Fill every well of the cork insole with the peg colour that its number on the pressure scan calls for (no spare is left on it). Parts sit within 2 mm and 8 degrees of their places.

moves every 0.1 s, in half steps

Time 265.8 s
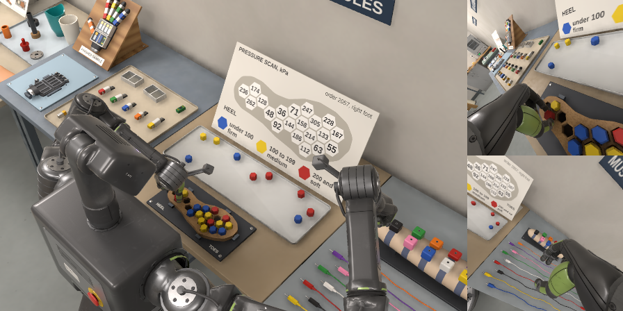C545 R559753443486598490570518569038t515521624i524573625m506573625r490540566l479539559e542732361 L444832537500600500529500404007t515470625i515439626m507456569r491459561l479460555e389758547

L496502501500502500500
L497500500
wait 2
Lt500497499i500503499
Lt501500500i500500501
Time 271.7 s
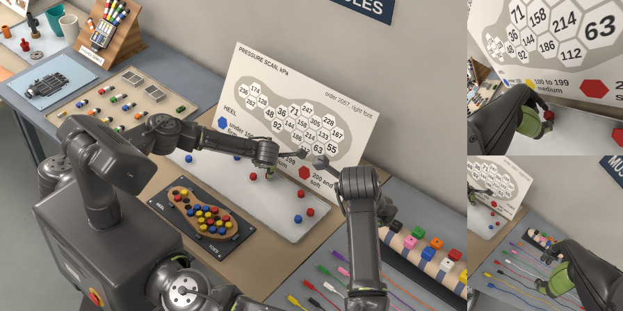C545 R559753443486598490570518569038t515521624i524573625m506573625r490540566l479539559e542732361 L513836561500600500503500400010t515471624i515436625m506457574r490460566l478461560e441762529

Li500505500
Lt500501500i500501500
L497496500t500497499i500504498m500500499r500500499l500500498
L497484500m500500497r500500497
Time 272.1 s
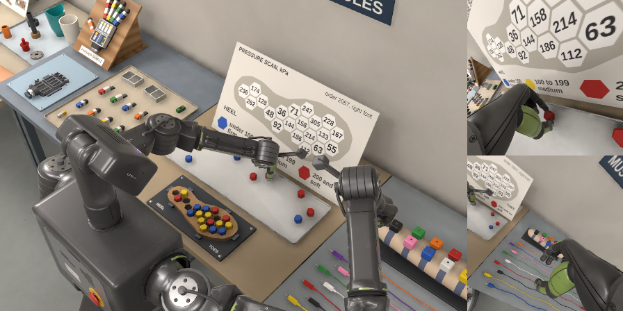C545 R559753443486598490570518569038t515521624i524573625m506573625r490540566l479539559e542732361 L513836561500600500503500400009t515471624i515438626m506457574r490460566l478461560e441762529

L496468499t501494499i501505499l501500497
L483460495500504500500m500500497r500500497
L467460493500510500500m500500497r500499498l501499498
L443468489500516500500r500499498l500499498e437470547
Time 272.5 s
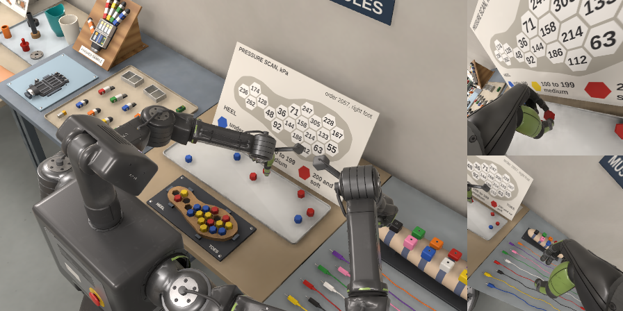C545 R559753443485598490570518569038t515521624i524573625m506573625r490540566l479539559e542732361 L510828560500600500500500400008t515470624i516439626m506456570r490460562l479460556e435758534

L423480484500522500500e419472552
L406490479499528501500e400476551
L395496476497532500500e386484545
L389498473497534500500e382486535
